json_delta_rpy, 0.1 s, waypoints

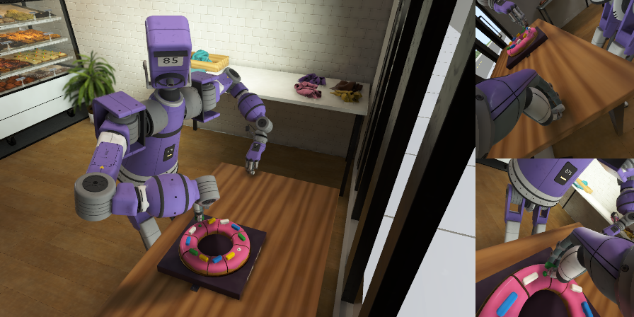R 313 -116 105, -3 1 -100, -72 69 3, 7, tips 15 36 124, 24 58 125, 7 57 125, -10 42 56. L 204 347 18, 0 0 -100, -26 97 0, 7, tips 14 -35 124, 24 -57 125, 6 -57 125, -10 -43 56. Base. Camera 924 -733 855, -51 69 -51, 79 61 3

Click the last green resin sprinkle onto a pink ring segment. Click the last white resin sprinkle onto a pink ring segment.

{"right": {"position": {"x": -0.2, "y": -1.5, "z": -8.0}, "rotation": {"roll": -0.2, "pitch": 0.1, "yaw": 0.0}, "grip": 0.00, "thumb": {"thumb_x": 2.8, "thumb_y": 27.0, "thumb_z": -11.7}, "index": {"index_x": -3.0, "index_y": -13.1, "index_z": -5.1}, "middle": {"middle_x": -1.8, "middle_y": -14.7, "middle_z": -7.8}, "ring": {"ring_x": 0.0, "ring_y": 0.0, "ring_z": -0.1}}, "left": {"position": {"x": -0.4, "y": 0.5, "z": 0.4}, "rotation": {"roll": -0.4, "pitch": 0.0, "yaw": -0.2}, "grip": 0.00, "thumb": {"thumb_x": 1.6, "thumb_y": -24.2, "thumb_z": -10.0}, "index": {"index_x": -2.3, "index_y": 13.1, "index_z": -5.7}, "middle": {"middle_x": -1.1, "middle_y": 13.8, "middle_z": -6.9}, "ring": {"ring_x": 0.0, "ring_y": 0.9, "ring_z": 0.0}}, "base": {"forward": -0.4, "left": -0.1, "turn_left": 0.0}}
